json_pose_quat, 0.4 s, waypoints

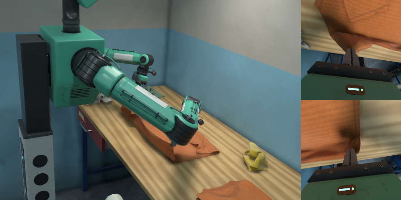R 484 -232 888, -38 -2 -93, 1 -100 1, 2. L 488 241 976, -30 0 -95, -1 -100 0, 3. Base. Camera -334 -1460 1696, 45 81 -37, 89 -46 6
{"right": {"position": [0.484, -0.232, 0.888], "rotation": [0.007, 0.981, 0.003, -0.192], "gripper": 0.002}, "left": {"position": [0.488, 0.241, 0.976], "rotation": [0.001, 0.988, -0.004, -0.154], "gripper": 0.003}, "base": [0.000, 0.000, 0.000]}

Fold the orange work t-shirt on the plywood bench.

{"right": {"position": [0.504, -0.232, 0.884], "rotation": [0.007, 0.971, 0.004, -0.241], "gripper": 0.000}, "left": {"position": [0.537, 0.241, 0.960], "rotation": [0.002, 0.984, -0.004, -0.177], "gripper": 0.006}}
